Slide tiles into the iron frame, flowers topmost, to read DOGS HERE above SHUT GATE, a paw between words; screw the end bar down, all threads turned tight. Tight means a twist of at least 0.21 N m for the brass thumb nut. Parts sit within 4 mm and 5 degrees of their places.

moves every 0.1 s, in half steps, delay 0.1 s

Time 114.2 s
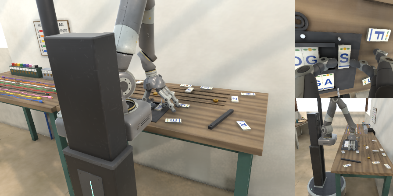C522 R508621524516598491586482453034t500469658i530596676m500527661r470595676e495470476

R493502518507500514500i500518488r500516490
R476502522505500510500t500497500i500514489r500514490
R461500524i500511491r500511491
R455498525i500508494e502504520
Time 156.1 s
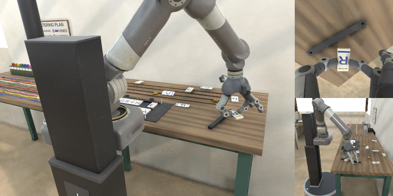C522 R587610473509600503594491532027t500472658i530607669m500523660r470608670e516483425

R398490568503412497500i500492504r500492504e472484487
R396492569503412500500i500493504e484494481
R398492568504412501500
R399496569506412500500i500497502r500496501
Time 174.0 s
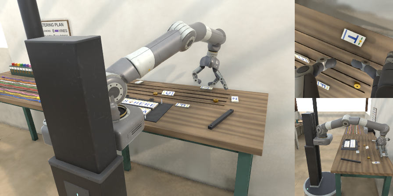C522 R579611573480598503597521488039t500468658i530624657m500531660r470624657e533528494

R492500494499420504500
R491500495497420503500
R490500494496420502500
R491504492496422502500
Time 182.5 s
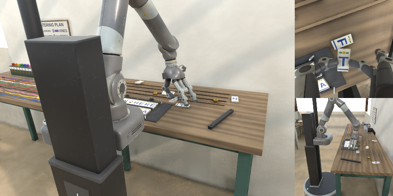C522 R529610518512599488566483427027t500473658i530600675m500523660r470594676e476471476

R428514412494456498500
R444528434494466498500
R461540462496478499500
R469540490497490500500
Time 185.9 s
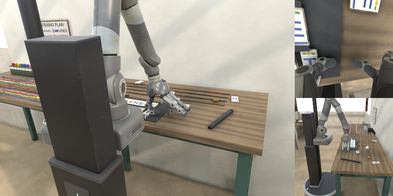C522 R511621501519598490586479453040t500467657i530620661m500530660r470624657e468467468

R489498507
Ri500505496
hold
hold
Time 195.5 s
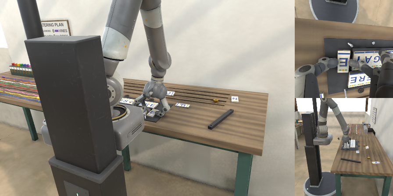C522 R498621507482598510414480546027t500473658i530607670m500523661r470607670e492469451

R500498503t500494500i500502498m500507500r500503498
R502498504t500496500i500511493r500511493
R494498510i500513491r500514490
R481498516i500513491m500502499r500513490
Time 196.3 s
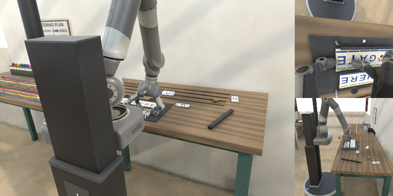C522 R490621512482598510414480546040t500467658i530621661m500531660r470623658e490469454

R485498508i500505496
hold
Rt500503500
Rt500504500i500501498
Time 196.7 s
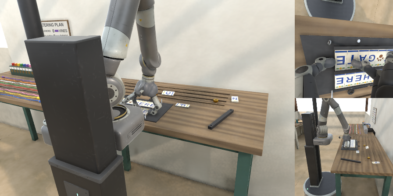C522 R488621514483598510414480546043t500465658i530624658m500531660r470625657e489469455

hold
Rt500505499
R496498502t500500501m500498500
R496488502t500499500i500501500m500495500
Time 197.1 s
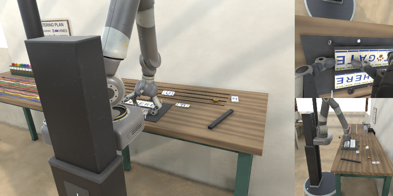C522 R488621514483598510414480546043t500465658i530624657m500531660r470625657e489469455

R497476500t500498500
R511458496500502500500m500495500
R528446492t500502499i500499501m500499500
R558454481498504499500t500508497i500496503m500491496r500496503
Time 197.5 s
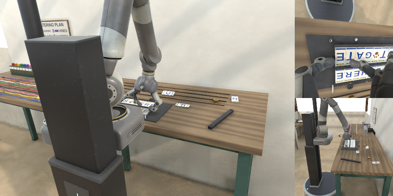C522 R489614513483598510414480547039t500463659i530625657m500526660r470625657e483467452

R590468472497508497500t500506499i500499500m500498500r500500499
R614480465497510497500t500503500m500499500r500501499
R622486462497512497500t500507497i500498502m500489496r500498502
R622488459497512495500t500505500i500502499m500501501r500501499
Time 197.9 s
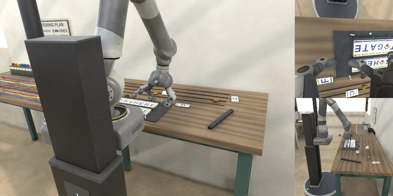C522 R510608507485598510417482552031t500468658i530623657m500522659r470624657e480465448

R622490459495510493500t500505500
R622494462495510493500t500503501r500502498
R625500462497510495500t500502501e565524482
R623504460497512495500e569528480
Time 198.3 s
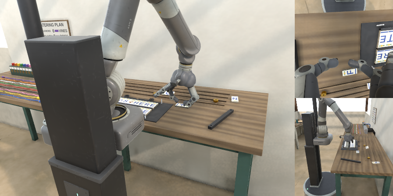C522 R537607498489599508421486559026t500473657i530625657m500522660r470624657e490468445

R622506459495512493500
R622508462495510493500
R620510463495510493500
R604520468497510495500
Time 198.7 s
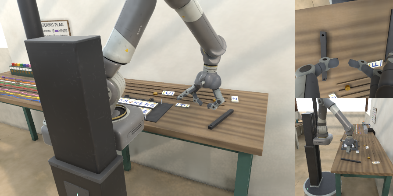C522 R564608489493600507426490566025t500474658i530625657m500523660r470624657e505475441

R576530475497506495500
R546532486498504496500
R520528496
R506518500
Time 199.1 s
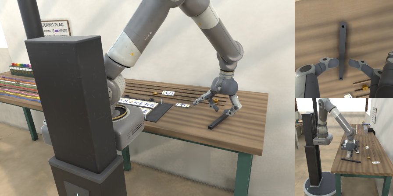C522 R578615484495600505429492570025t500474658i530625657m500523660r470624657e517482440

R500506500498500499500
hold
hold
hold
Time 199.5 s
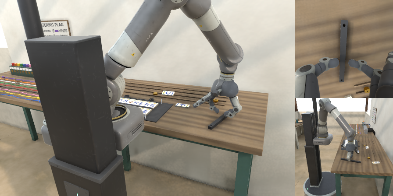C522 R579617484495600505429493570025t500474658i530625657m500523660r470624657e518483441

R500508500
R500518500
R500522500
R500520500
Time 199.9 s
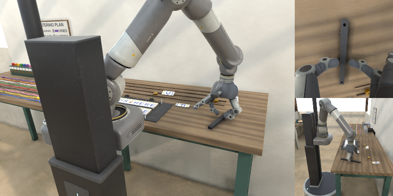C522 R579620484495600505429493570025t500474658i530625657m500523660r470624657e520484441

R500510500
hold
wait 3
Rt500505500m500495500
hold
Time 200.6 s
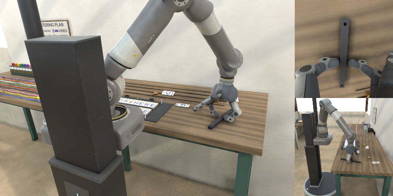C522 R579622484495600505429493570025t500474658i530625657m500523660r470624657e521486441

Rt500505500
Rt500504500m500495500
Rt500498500m500495500
hold
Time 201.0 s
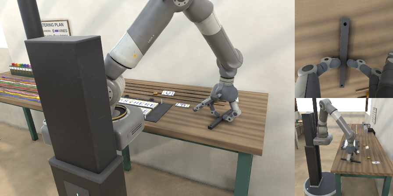C522 R579622484495600505429493570015t500479658i530625657m500518660r470624657e521486441

Rt500499500m500500501
Rt500503499i500498501m500496498r500498502
R500494500t500505499i500497502r500497503
R500486500i500497503m500495497r500497503
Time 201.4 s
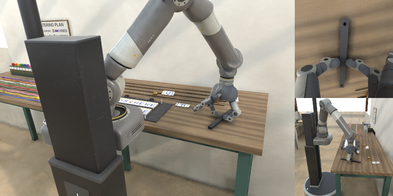C522 R579622484495600505429493570014t500478658i530624657m500515660r470624657e521486441

R500470500i500496504r500495504
R499448502t500504498i500495504m500495498r500495504
R486438504500514500500t500504498i500497502m500497499r500495504
R467442511500536500500m500496499r500496503
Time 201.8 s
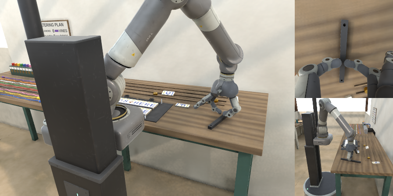C522 R579615485495600505429493570005t500482657i530620661m500511658r470619661e517483441

R446458523500558500500t500503502i500507494m500498503r500507495
R433476530500574500500t500503502
R433488530499572502500t500504502m500499503
R463494516499542502500t500505501
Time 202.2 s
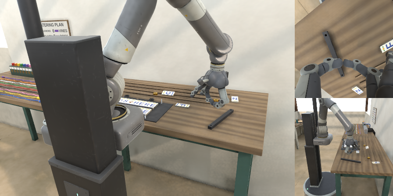C522 R568606489498600507463493593000t500485657i530623658m500508659r470622659e504474444

R490496505t500505500
R501498498t500505497i500498502m500491495r500498501
Rt500503497i500493506m500493496r500493506
R500498500500500500500t500501498m500496497r500493506
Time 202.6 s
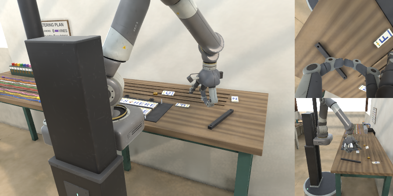C522 R563606491499600506481494598000t500489659i530624657m500508661r470624658e500472446

Ri500492506m500497498r500492506
Rt500501499i500492506r500492506
Rt500501499
Rt500498499i500499501m500502499r500500501
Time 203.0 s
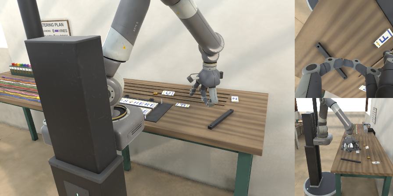C522 R563606491499600506481494598000t500488658i530615664m500507660r470615665e500472446

R500496500t500491500i500507495m500510500r500507495
R500492500t500487500i500511491m500516500r500511491
R500486500t500488501i500510492m500515501r500509492
R510486495500488500500t500492500r500506494
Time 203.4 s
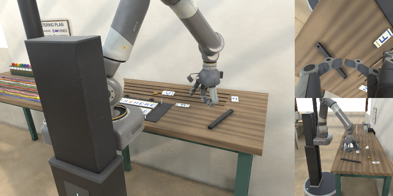C522 R563605491499600506481494598010t500482658i530619662m500515660r470618662e500472446

R525488490500474500500m500504500r500503497
R545508481500452500500t500499500m500501500
R563528475502434501500
R560546475502436501500
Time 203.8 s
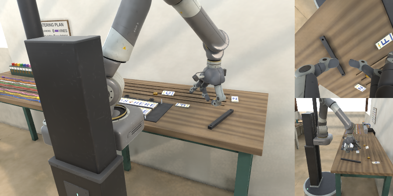C522 R569604489498600506460494592026t500474657i530625657m500524660r470624657e503474444

R547554479500450500500
R523544491498472499500
R508528499500490497500
R500514500
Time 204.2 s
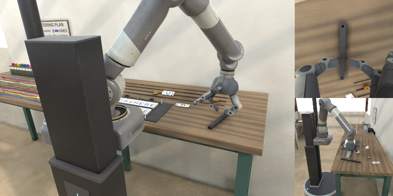C522 R579615484494600505430493571026t500474658i530625657m500524660r470624657e517482441

hold
hold
hold
hold
R500508500
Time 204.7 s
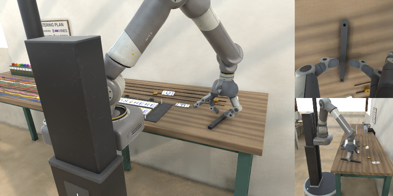C522 R579617484496600505429493570026t500474658i530625657m500524660r470624657e518483441

R500518500
R500522500
R500520500
R498510499
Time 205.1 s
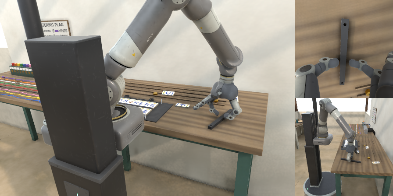C522 R579620484495600505429493570026t500474658i530625657m500524660r470624657e520485442

hold
R500498500
hold
hold
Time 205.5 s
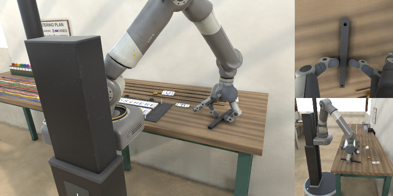C522 R579622484496600505429493570026t500474658i530625657m500524660r470624657e521485442

hold
Rt500505500m500496500
Rt500506500m500495500
Rm500495500
Rt500504500m500495500
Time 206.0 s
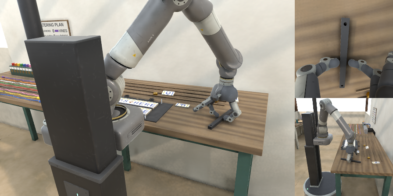C522 R579622484496600505429493570021t500477658i530625657m500521660r470624657e521485442

Rt500498500m500495500
Rm500495500
Rt500499500m500499500
Rt500507496i500498502m500490494r500497503
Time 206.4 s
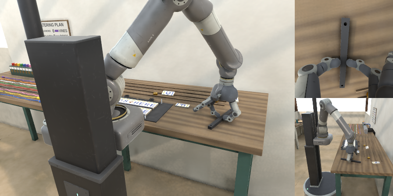C522 R579622484496600505429493570015t500478658i530625657m500516661r470624657e521485442

R501498498t500514493i500495505m500480487r500495505
Rt500518489i500491508m500473481r500493506
R501496498t500516491i500491507m500475484r500492506
R500490500t500518490i500492506m500473483r500492506
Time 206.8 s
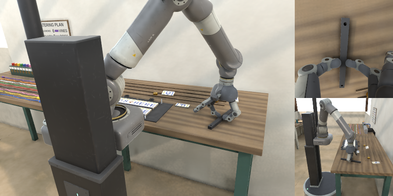C522 R579622484496600505429493570011t500480657i530620661m500515659r470621660e521485442

R500478500i500492506r500492506
R499454502t500519488i500492505m500472481r500492505
R495436503499506502500t500519488i500492505r500492505
R477434509499526502500r500492505
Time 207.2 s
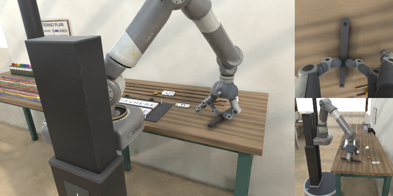C522 R579617484496600505429493570010t500481658i530610668m500514660r470611668e518483441

R456446518500548500500i500494504r500492505
R438464526500566500500i500494503r500492505
R427480530500578500500
R425488533500582500500
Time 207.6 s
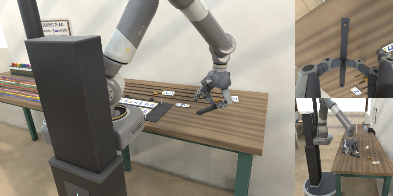C522 R570606488497600506456493590010t500481658i530603673m500514660r470601673e506475444

R427488530499580502500i500497501r500498501
R430488530499576502500i500496502r500499500
R433490530499574502500
R434492528499572502500
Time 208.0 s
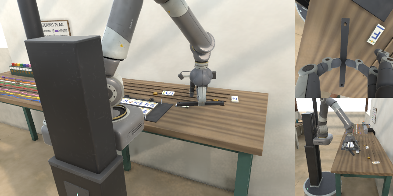C522 R554605495501600506516494598010t500481658i530598675m500514661r470598675e492469450

R435492526499572502500i500498501r500498501
R435494526500570500500
R435498526500570500500
R437500528500570503500
